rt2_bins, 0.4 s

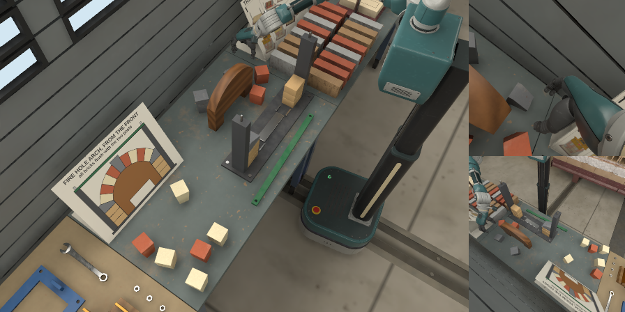R 674 -88 130, -1 4 -100, 100 -7 -1, 71, tips 15 4 125, 24 89 126, 6 90 126, -10 40 66, -21 39 60. Base. Camera 173 1068 1369, 22 -46 -86, -90 -43 1

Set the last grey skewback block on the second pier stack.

0 145 143 103 141 127 133 68 128 128 128 128 128 128 128 128 128 128 128 128 128 128 128 128 128 128
